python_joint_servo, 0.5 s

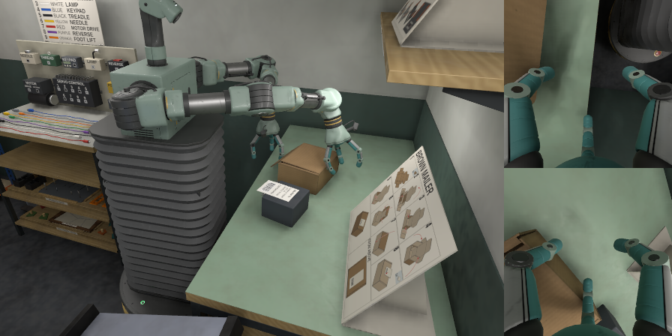R joints 95 -18 -120 34 -106 82 -70, 674 77 78, 36 -13 -93, 15 -97 19, 87, tips 0 -51 147, 45 26 147, -45 26 147. L joints 88 52 -104 133 -131 89 -94, 377 201 28, 8 -8 -99, -87 -48 -3, 112, tips 0 65 147, 54 -31 147, -56 -32 146. Torso joints 308. Base. Camera 571 -1003 645, -19 85 -49, 98 22 1
right.servo_j([1.658, -0.314, -2.092, 0.591, -1.854, 1.434, -1.230])
right.gripper.move(0.087)
right.move_thumb(0.000, -0.051, 0.147)
right.move_index(0.045, 0.026, 0.147)
right.move_middle(-0.045, 0.026, 0.147)
left.servo_j([1.544, 0.902, -1.807, 2.326, -2.294, 1.552, -1.635])
left.gripper.move(0.112)
left.move_thumb(0.000, 0.065, 0.147)
left.move_index(0.054, -0.031, 0.147)
left.move_middle(-0.056, -0.032, 0.146)
torso.move(0.308)
base.move(0.000, 0.000, 0.000)

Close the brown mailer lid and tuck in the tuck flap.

right.servo_j([1.658, -0.314, -2.092, 0.593, -1.854, 1.433, -1.229])
right.gripper.move(0.088)
right.move_thumb(0.000, -0.051, 0.146)
right.move_index(0.044, 0.026, 0.146)
right.move_middle(-0.046, 0.025, 0.147)
left.servo_j([1.542, 0.913, -1.793, 2.339, -2.336, 1.527, -1.612])
left.gripper.move(0.117)
left.move_index(0.059, -0.036, 0.146)
left.move_middle(-0.056, -0.033, 0.146)
